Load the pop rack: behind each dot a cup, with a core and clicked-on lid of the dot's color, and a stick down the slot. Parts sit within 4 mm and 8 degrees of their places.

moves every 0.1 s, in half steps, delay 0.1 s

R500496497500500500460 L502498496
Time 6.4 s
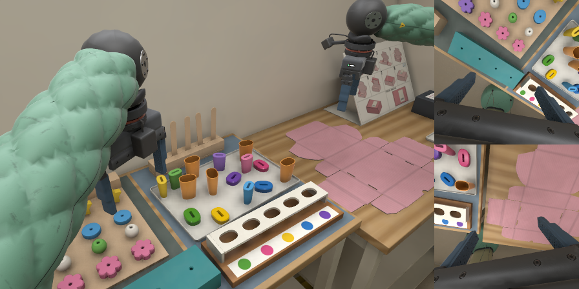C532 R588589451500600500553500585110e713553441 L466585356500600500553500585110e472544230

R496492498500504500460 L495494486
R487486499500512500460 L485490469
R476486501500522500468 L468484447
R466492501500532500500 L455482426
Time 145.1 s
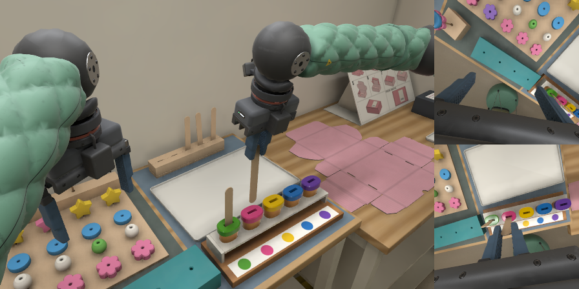C532 R518585383488598517583500556018e630550441 L455581339500600500553500585110e471544214

R503540498
R502552499
R499546498
R500550497
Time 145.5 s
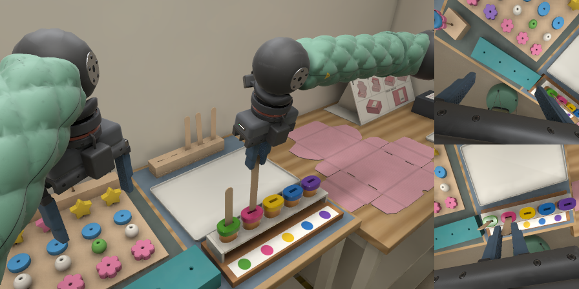C532 R518592383488598517583500556018e630554441 L455581339500600500553500585110e471544214

R502550496
R503544498
R503530498
R500512497
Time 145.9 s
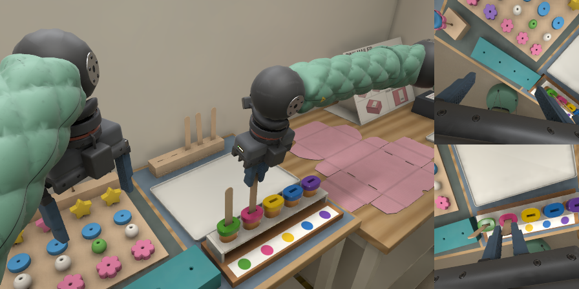C532 R518603383488598517583500556018e631559441 L455581339500600500553500585110e471544214

R500502497
hold
hold
R502498499500500500517
hold
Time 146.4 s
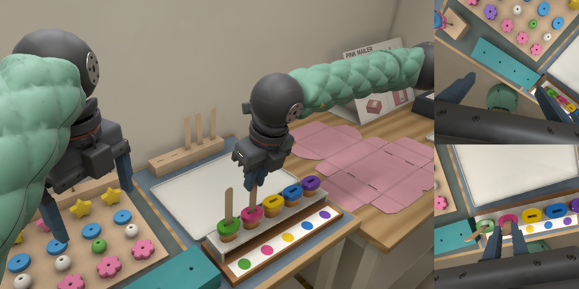C532 R518605383488598517583500556018e631560441 L455581339500600500553500585110e471544214

hold
R502496496
R502492496
R500476497
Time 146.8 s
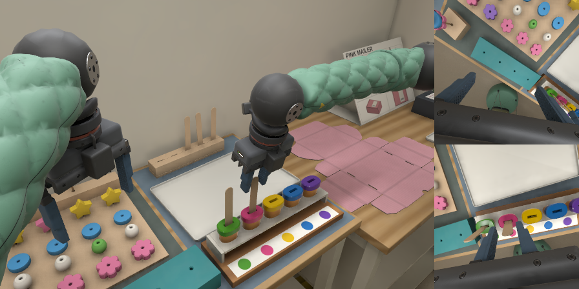C532 R518605383488598517583500556035e631560441 L455581339500600500553500585110e471544214

R500456500
R496440505
R490434517
R478448544
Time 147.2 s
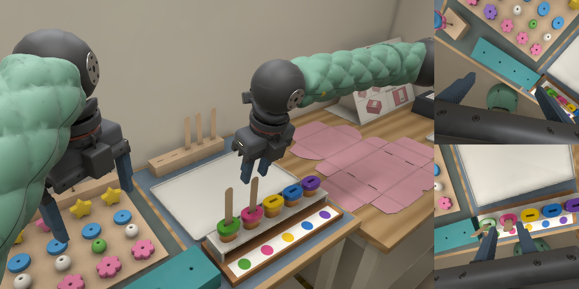C532 R518598384488598517583500556035e631557441 L455581339500600500553500585110e471544214

R462460573500498500500
R453476592e490490497
R451484596e484492495
R451492596501498502500e484498495
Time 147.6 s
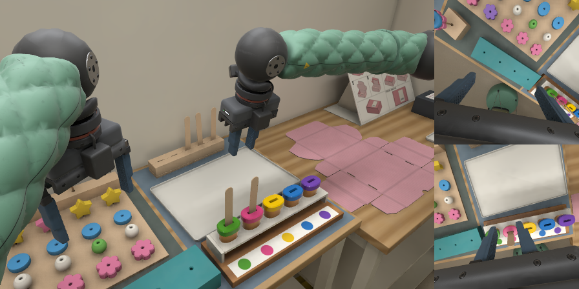C532 R511589397488598517583500556035e631553441 L455581339500600500553500585110e471544214

R450496591
R452498593503498500500
R450500594503498500500
R450504594501498502500
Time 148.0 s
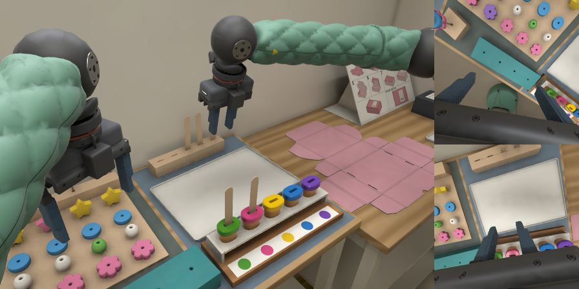C532 R500589418488598517582500557035e628551440 L455581339500600500553500585110e471543214

R449508592501498502500
R452510593
R452514593503498500500
R450518591501496502500
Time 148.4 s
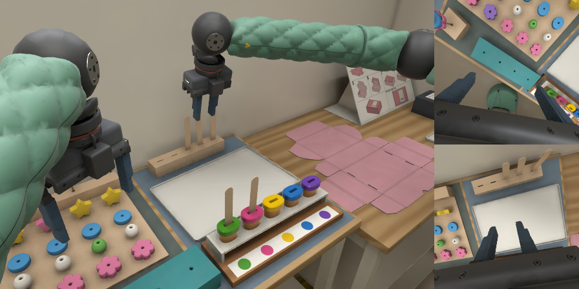C532 R489591438488598516581500558035e623552438 L455581339500600500553500585110e471543214

R452522590
R454528586
R458536578503498500500
R472538553
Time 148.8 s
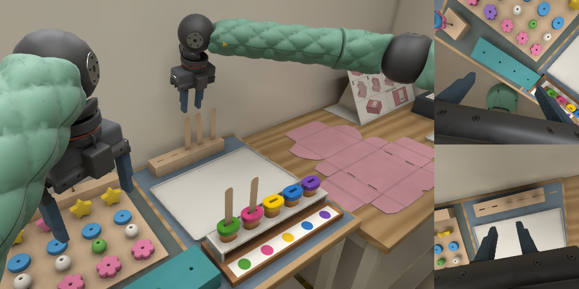C532 R479596458487598516580501560035e613553434 L455581339500600500553500585110e471543214

R486532525
R496518508
hold
hold
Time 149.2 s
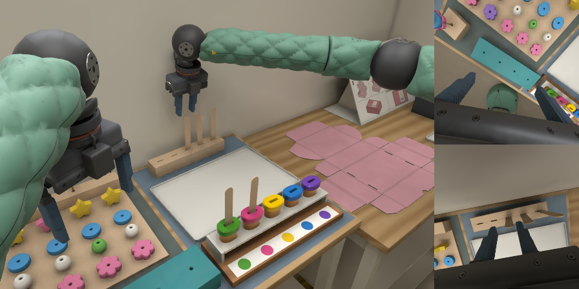C532 R475603466487598516580500560035e608555432 L455581339500600500553500585110e471543214

hold
hold
hold
R500496497
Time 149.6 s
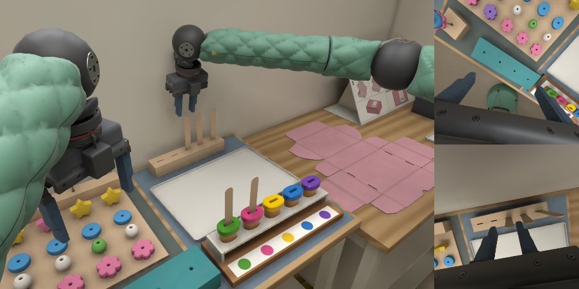C532 R475603466487598517580500560035e608555432 L455580339500600500553500585110e471543214

R499494496
hold
hold
hold
R502504499
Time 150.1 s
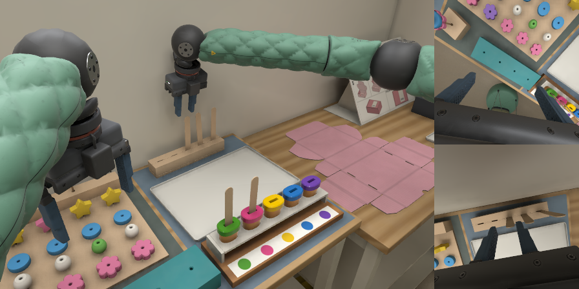C532 R475603466487598517580500560035e608555432 L455581339500600500553500585110e471543214

R502514499
R502522496
R502526496
R502530496
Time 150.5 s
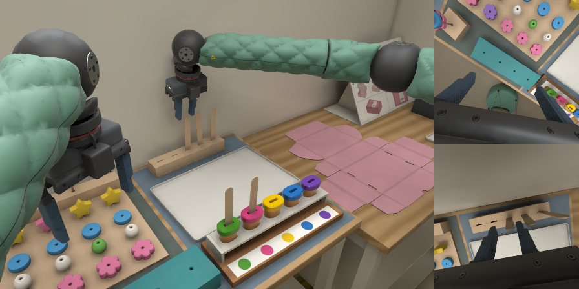C532 R475607466487598517580500560035e608557432 L455581339500600500553500585110e471543214

R503528498
R500518497
hold
hold
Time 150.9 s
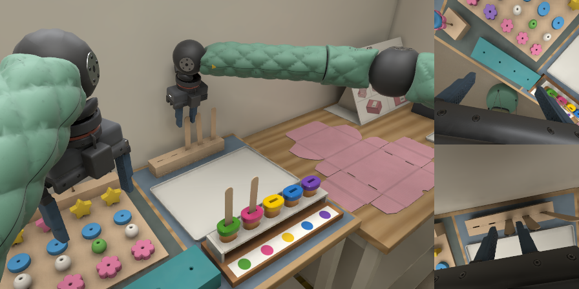C532 R475612466487598517580500560035e608560431 L455581339500600500553500585110e471543214

R503496498500500500478
hold
hold
hold
R500492497
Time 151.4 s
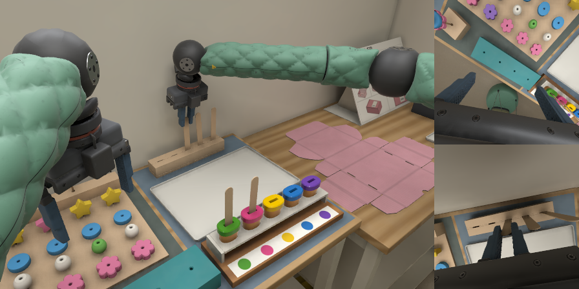C532 R475612466487598517580500560018e608560431 L455581339500600500553500585110e471543214

R500478497500500500492
R502458496
R502434496
R504420495
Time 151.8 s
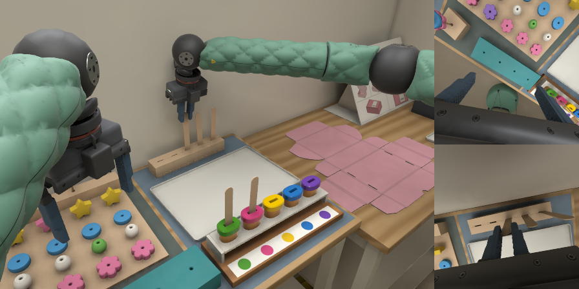C532 R475607466487598517580500560018e608558431 L455581339500600500553500585110e471543214

R513422483
R523428468
R539444449
R555452432500502500500
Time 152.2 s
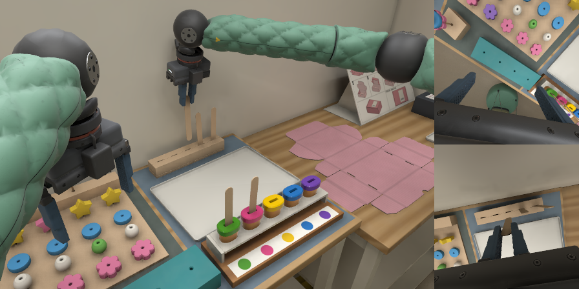C532 R478592461487598517580500560018e610551433 L455581339500600500553500585110e471543214

R563460421
R564466418499502498500
R563472414499504498500
R563476414
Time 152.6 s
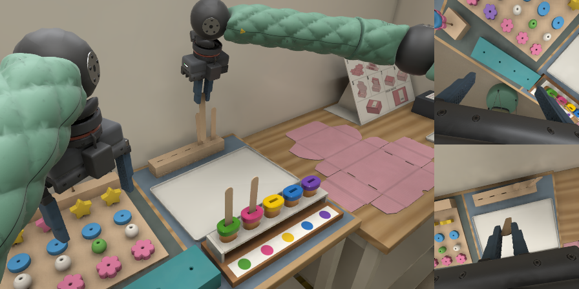C532 R490585446487598518581500559018e623549438 L455580339500600500553500585110e471543214

R566478411499502498500
R566480411
R568484413499502498500
R566486411497504500500
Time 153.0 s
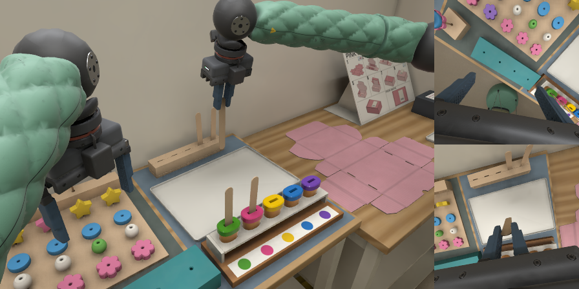C532 R504581428488598518581500558018e633548442 L455581339500600500553500585110e471543214

R566488411
R565492413499502498500
R566496411e515498504
R565502413499502498500
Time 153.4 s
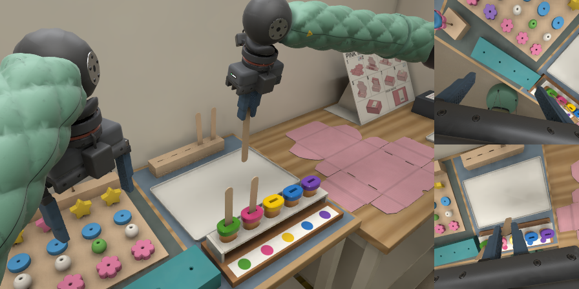C532 R517579410488598518583500556018e640548444 L455581339500600500553500585110e471543214

R564508415499504498500
R557518423
R540524443
R522526466
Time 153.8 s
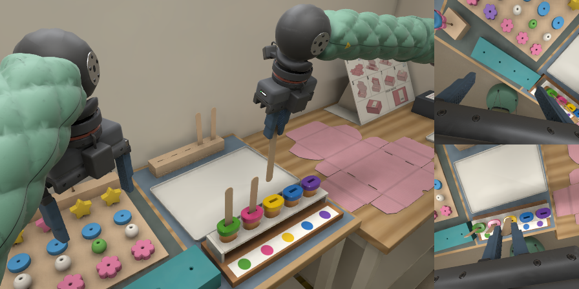C532 R530582394488598518584500555018e645548445 L455580339500600500553500585110e471543214

R509516486
hold
hold
hold
hold
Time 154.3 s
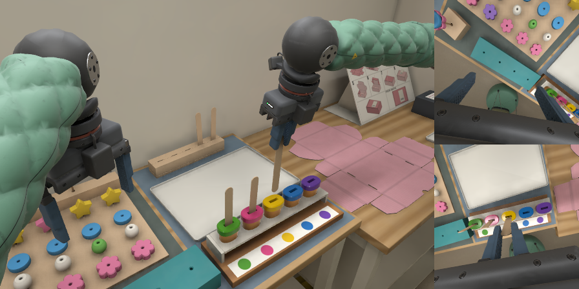C532 R531585392489598517584500555018e645550445 L455581339500600500553500585110e471543214

R500518497501502502500
R500540497
R500550497
R500548497
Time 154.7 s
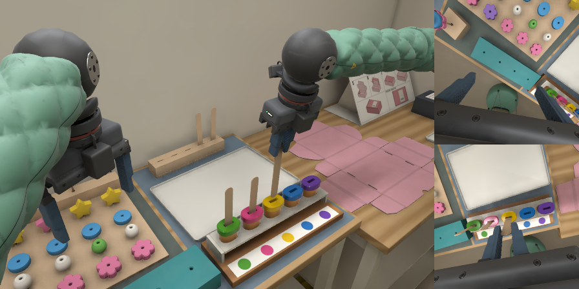C532 R531591392488598518584500554018e646552445 L455581339500600500553500585110e471543214

R502550496
R502550496
R503542498
R500530497
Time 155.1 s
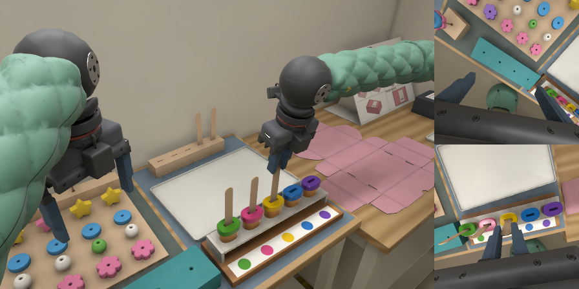C532 R531602392489598518584500554018e647557445 L455581339500600500553500585110e471543214

R500514497
hold
hold
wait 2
R500496497500500500517
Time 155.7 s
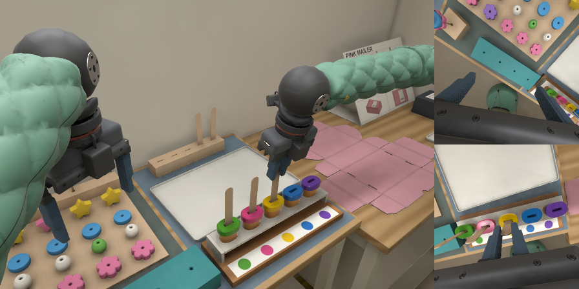C532 R531605392488598518584500554018e647559445 L455581339500600500553500585110e471543214

hold
hold
hold
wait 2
R502486496
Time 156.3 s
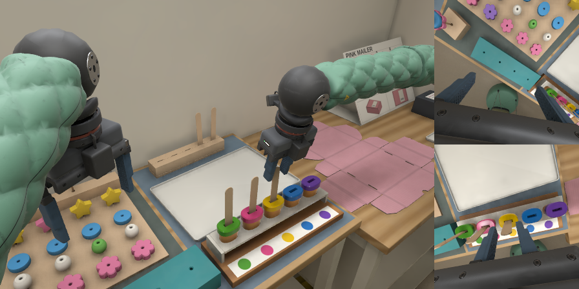C532 R531605392488598518584500554035e647559445 L455581339500600500553500585110e471543214

R502466496
R498448501e486480498
R494438509e486474498
R483440530e486476498
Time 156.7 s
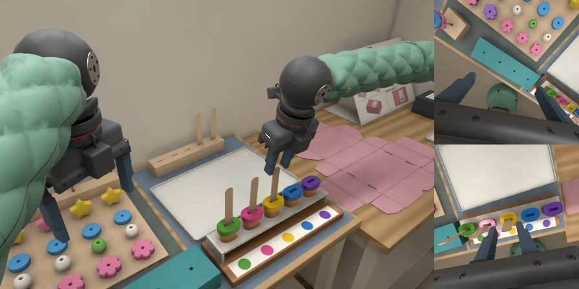C532 R531599392488598518584500554035e647557445 L455581339500600500553500585110e471543214

R466452558500498500500
R451468581
R446480592500498500500
R446488592500496500500
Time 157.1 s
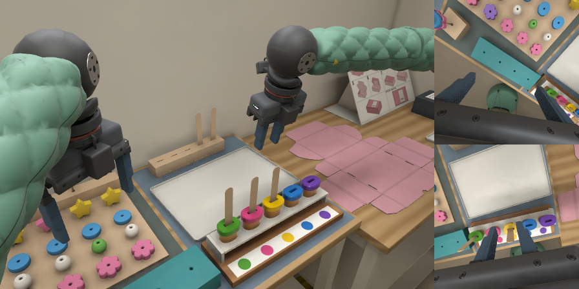C532 R525590403488598517584500555035e646552445 L455581339500600500553500585110e471543214

R448494591
R446496592
R446500592503498500500
R444504593503496500500
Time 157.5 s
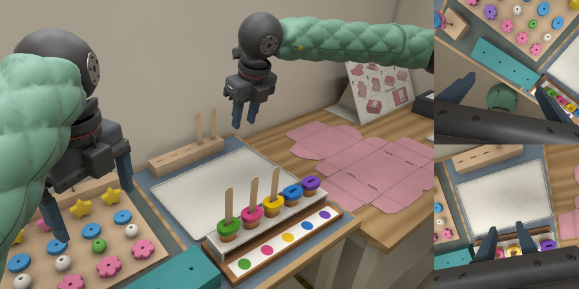C532 R513589423489598516583500556035e642552444 L455581339500600500553500585110e471543214

R446508589
R446510592501498502500
R446512592501496502500
R446516589
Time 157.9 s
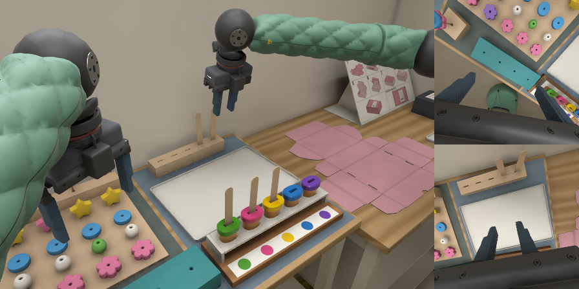C532 R502591444488598516581500558035e635553442 L455581339500600500553500585110e471543214

R446520589
R447526586503498500500
R451532581
R463534564501498502500
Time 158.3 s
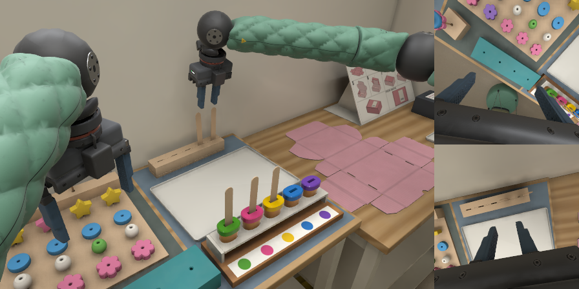C532 R491595463488598516580500560035e624553439 L455581339500600500553500585110e471543214

R477534539
R489524516
R498510504
hold
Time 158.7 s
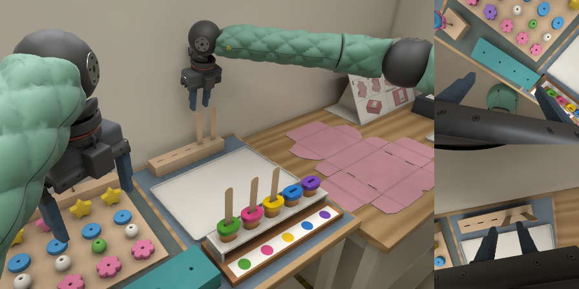C532 R485603473488598516580500560035e617556436 L455581339500600500553500585110e471543214

hold
hold
R499504496
R499512496
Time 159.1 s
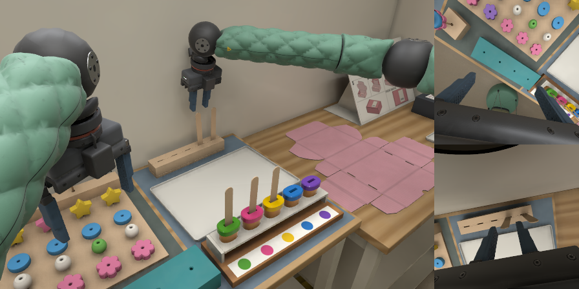C532 R485603474487598516580500560035e617556436 L455580339500600500553500585110e471543214

R499522496
R502526496503498500500
R502528496
R502526496500500500500
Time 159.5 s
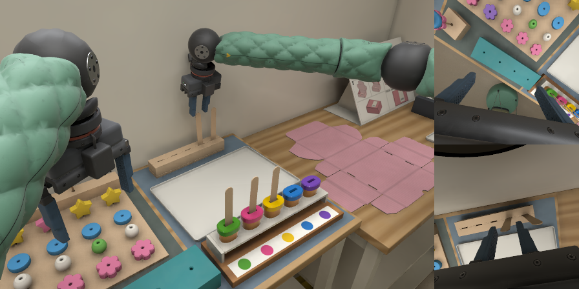C532 R485608473487598517579500561035e617558436 L455581339500600500553500585110e471543214

R500516497
R500506497
hold
R502496496500500500478
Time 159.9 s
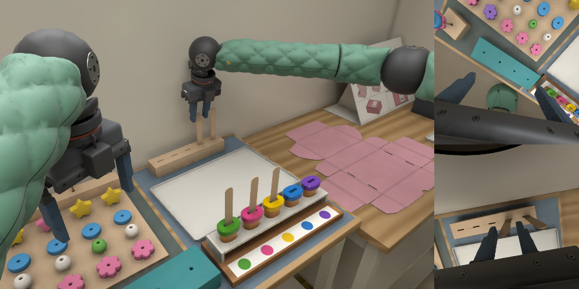C532 R485612473487598516579500561035e617560436 L455581339500600500553500585110e471543214

hold
hold
hold
hold
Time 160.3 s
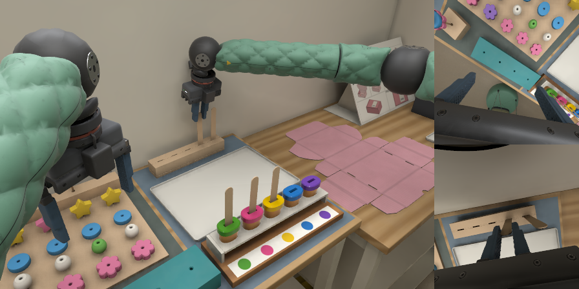C532 R485612473487598516579500561018e617560436 L455581339500600500553500585110e471543214

hold
R500494497501500502492
R500478497
R500458497
R502436496
R505422494
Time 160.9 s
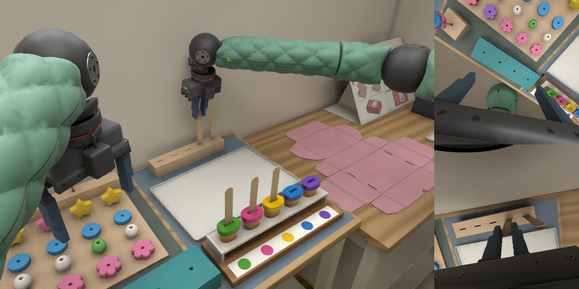C532 R485609473487598517579500561018e617558436 L455581339500600500553500585110e471543214

R513418483
R523428468
R542442449
R556452431499502498500
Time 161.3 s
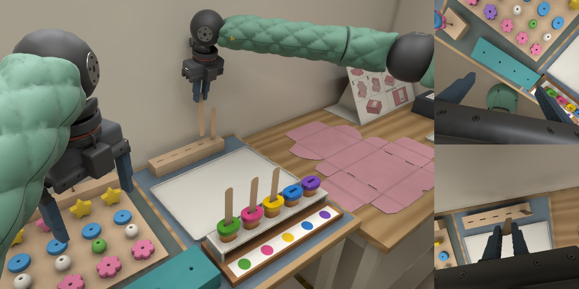C532 R487594470487598517579500561018e620552437 L455581339500600500553500585110e471543214

R565462423
R568466417
R569472415e542494514 Le500510517
R568474413
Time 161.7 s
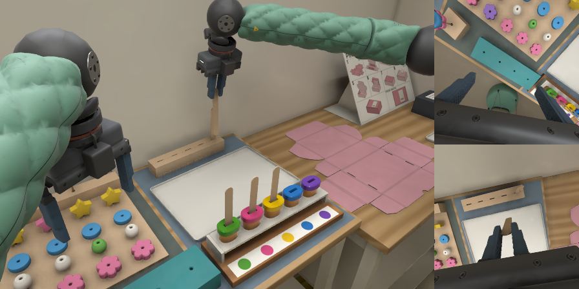C532 R499585456487598517580500560018e633550442 L455580339500600500553500585110e471543214

R567478416499502498500
R567480416
R569484415
R570486413
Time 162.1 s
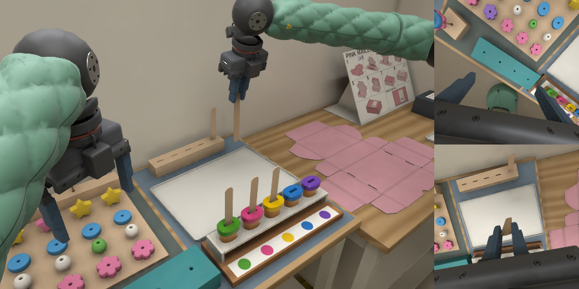C532 R513581438487598517580500559018e645548445 L455580339500600500553500585110e471543214

R570490413499502498500
R570492413
R569496412
R567502416e521500502
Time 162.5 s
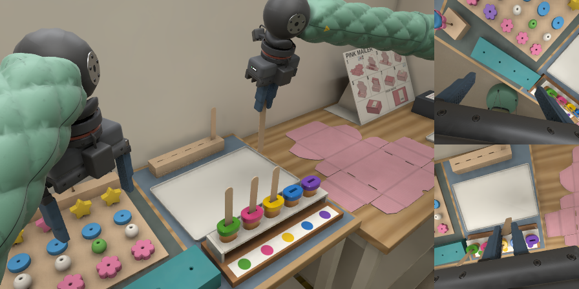C532 R528579421488598518581500559018e654549446 L455581339500600500553500585110e471543214

R566510417499502498500
R560518423
R542522446
R525526467
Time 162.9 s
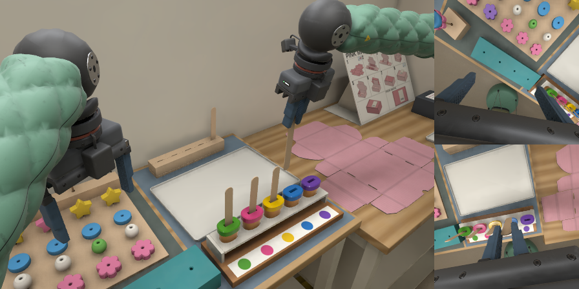C532 R541581404488598518581500558018e661549447 L455580339500600500553500585110e471544214

R509516486
hold
hold
R502496496
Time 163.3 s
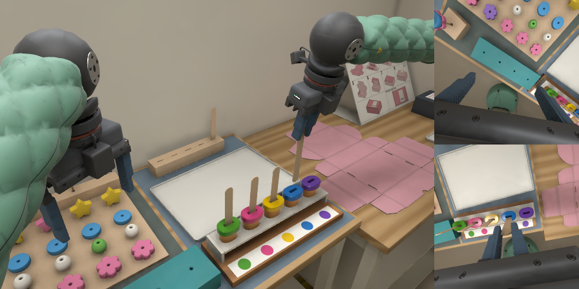C532 R544585401488598517581500558018e662550447 L455581339500600500553500585110e471544214

hold
hold
hold
hold
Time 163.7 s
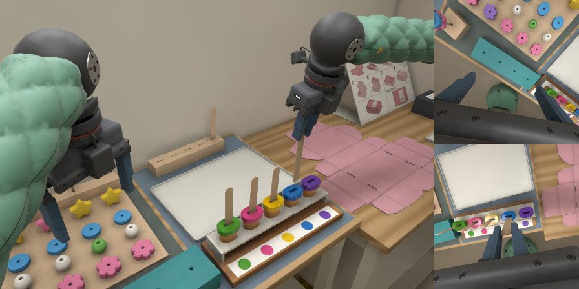C532 R545585400488598517581500558018e663550447 L455581339500600500553500585110e471544214

R502496496
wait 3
R500518497
R499540498
R499550498
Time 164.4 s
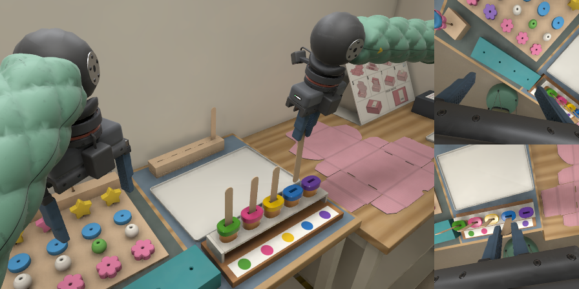C532 R545586400488598517581500558018e663551447 L455580339500600500553500585110e471544214

R500548497
R502550496
R502550496
R502542496
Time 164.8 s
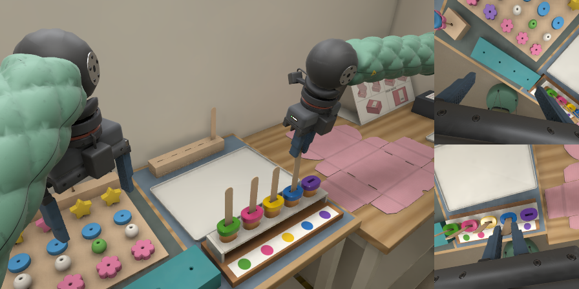C532 R544597401488598517581500558018e664556447 L455581339500600500553500585110e471544214

R500530497e492512499
R500514497
hold
hold
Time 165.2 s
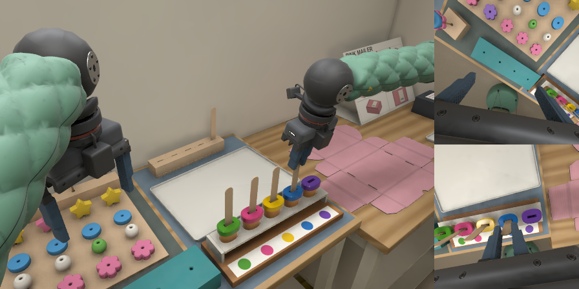C532 R545605401488598517581500558018e664558447 L455580339500600500553500585110e471543214

R500496497
hold
hold
R500496497501500502517
hold
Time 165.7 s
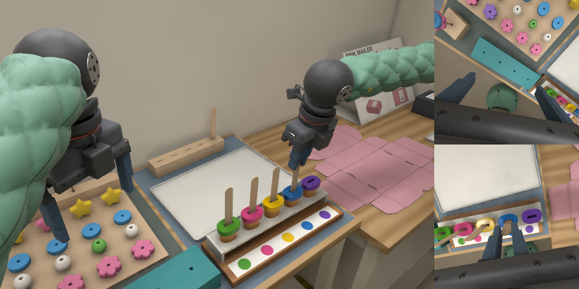C532 R545605401488598517581500558018e664558447 L455581339500600500553500585110e471544214

hold
hold
R500486497
R500466497
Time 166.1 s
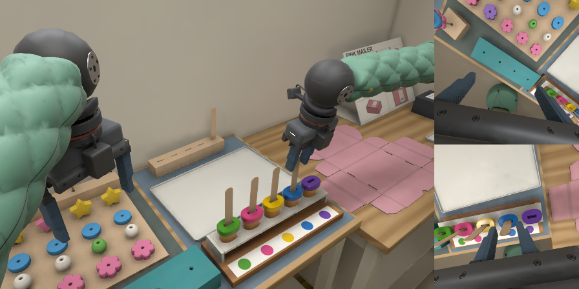C532 R545605401488598517581500558035e664558447 L455581339500600500553500585110e471544214

R498446501
R493438508
R480442527
R463452557500498500500
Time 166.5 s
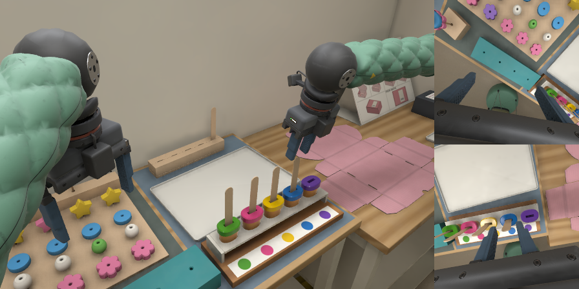C532 R544596402488598517581500558035e664555447 L455581339500600500553500585110e471544214

R448468581
R444480589e466492498
R442488590
R442492590
